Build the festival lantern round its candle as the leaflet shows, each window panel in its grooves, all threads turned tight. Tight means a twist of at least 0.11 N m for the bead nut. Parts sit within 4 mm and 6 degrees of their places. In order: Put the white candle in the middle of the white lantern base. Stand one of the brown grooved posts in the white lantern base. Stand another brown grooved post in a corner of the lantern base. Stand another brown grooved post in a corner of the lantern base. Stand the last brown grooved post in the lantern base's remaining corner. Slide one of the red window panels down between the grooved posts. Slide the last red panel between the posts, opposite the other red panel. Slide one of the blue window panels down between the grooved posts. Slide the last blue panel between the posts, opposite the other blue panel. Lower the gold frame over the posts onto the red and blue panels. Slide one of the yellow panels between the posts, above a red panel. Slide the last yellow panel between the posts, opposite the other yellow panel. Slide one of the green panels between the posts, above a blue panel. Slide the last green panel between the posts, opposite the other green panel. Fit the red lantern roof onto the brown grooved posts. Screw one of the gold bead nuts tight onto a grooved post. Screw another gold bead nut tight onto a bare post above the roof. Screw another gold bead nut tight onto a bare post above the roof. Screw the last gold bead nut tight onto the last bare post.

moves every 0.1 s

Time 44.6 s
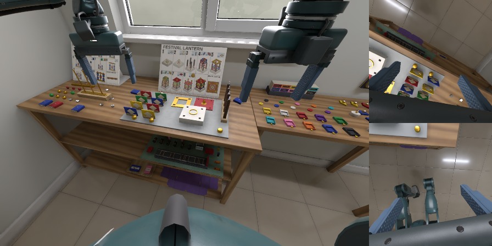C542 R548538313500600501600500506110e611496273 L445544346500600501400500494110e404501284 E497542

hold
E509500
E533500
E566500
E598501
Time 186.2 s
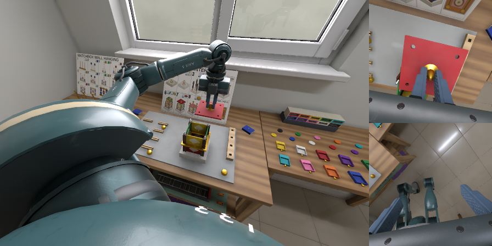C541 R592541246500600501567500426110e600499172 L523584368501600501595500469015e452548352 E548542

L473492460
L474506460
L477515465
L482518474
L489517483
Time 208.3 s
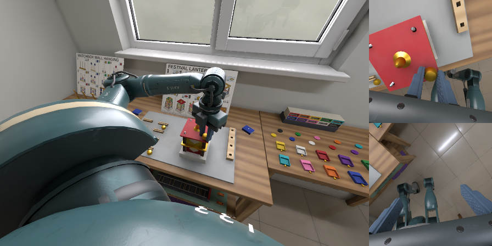C541 R593541246500600501567500426110e600499172 L516595334500600500564500423023e443554350 E548542

L500501501500559500500
L500501501500559500500
L500501500501559499500
L500501500501559499500
L501501500501559500500
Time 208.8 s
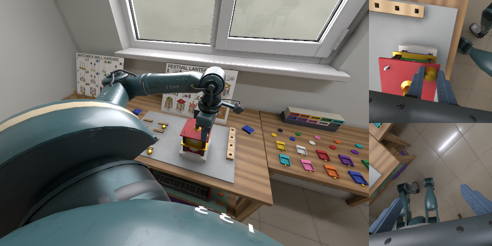C541 R593541246500600501567500426110e600499172 L516595334501600500449500414023e443553350 E548542

L501501500501560500500
L501501501501559499500e498496500
L500501501500559499500
L500501500500559499500
L501501500501560500500
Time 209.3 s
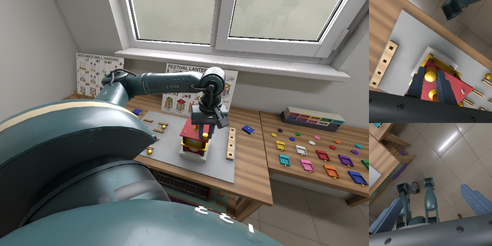C541 R593541246500600501567500426110e600499172 L516595334501600500400501509023e443553350 E548542

L501501500501559500500
L501501500500558499500
L500501500500539499500
L500501500500516500500
hold
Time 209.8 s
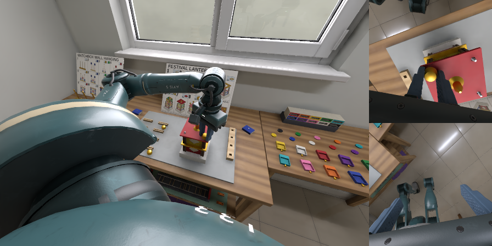C541 R593541246500600501567500426110e600499172 L516595334500600500437500578023e443553350 E548542

hold
L501501500500499499510
hold
hold
hold
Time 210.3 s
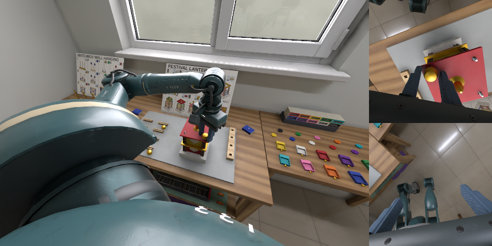C541 R593541246500600501567500426110e600499172 L516595334501600500437501578033e443553350 E548542

L499500500500499500500
L499500500500480500500
L500500500500457500500
L501500500500445500500e500497501
L500500500499443500500
